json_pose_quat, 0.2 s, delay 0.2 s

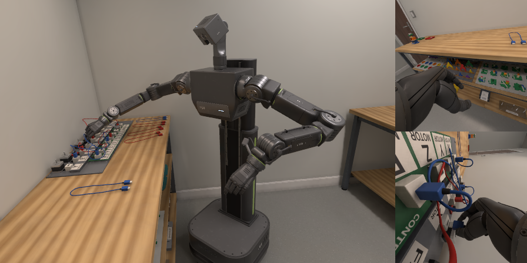R 497 -601 59, 55 -49 -68, 77 62 18, 4, tips 7 29 104, 13 54 106, 6 37 53, -9 36 47, -18 35 43. L 425 298 51, -1 -48 -88, -100 0 1, 17, tips 12 -19 104, 13 -60 105, 5 -36 62, -8 -34 56, -18 -33 50. Base. Camera 993 679 526, -69 -63 -36, -65 76 -6
{"right": {"position": [0.497, -0.601, 0.059], "rotation": [0.390, 0.427, 0.810, -0.094], "gripper": 0.004, "thumb": [0.007, 0.029, 0.104], "index": [0.013, 0.054, 0.106], "middle": [0.006, 0.037, 0.053], "ring": [-0.009, 0.036, 0.047], "little": [-0.018, 0.035, 0.043]}, "left": {"position": [0.425, 0.298, 0.051], "rotation": [0.176, 0.685, -0.686, 0.172], "gripper": 0.017, "thumb": [0.012, -0.019, 0.104], "index": [0.013, -0.060, 0.105], "middle": [0.005, -0.036, 0.062], "ring": [-0.008, -0.034, 0.056], "little": [-0.018, -0.033, 0.050]}, "base": [0.000, 0.000, 0.000]}

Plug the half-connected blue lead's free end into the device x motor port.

{"right": {"position": [0.497, -0.601, 0.065], "rotation": [0.368, 0.369, 0.842, -0.139], "gripper": 0.000, "thumb": [0.010, 0.039, 0.102], "index": [0.014, 0.045, 0.104], "middle": [0.006, 0.037, 0.054], "ring": [-0.009, 0.036, 0.048]}, "left": {"position": [0.425, 0.298, 0.050], "thumb": [0.012, -0.019, 0.105], "middle": [0.005, -0.036, 0.063]}}
